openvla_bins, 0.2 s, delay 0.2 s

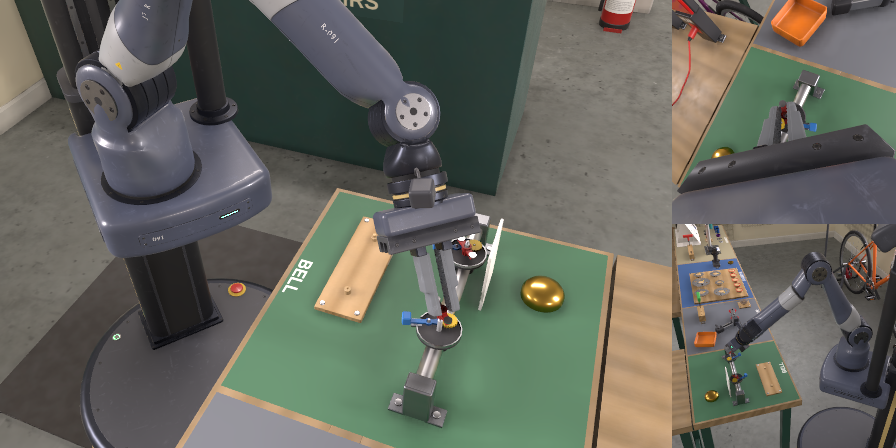R 125 93 739, 22 97 8, -96 23 -19, 12. Base. Camera 1537, -3 -73 -68

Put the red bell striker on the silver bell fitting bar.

128 130 130 128 128 128 0 128 128 128
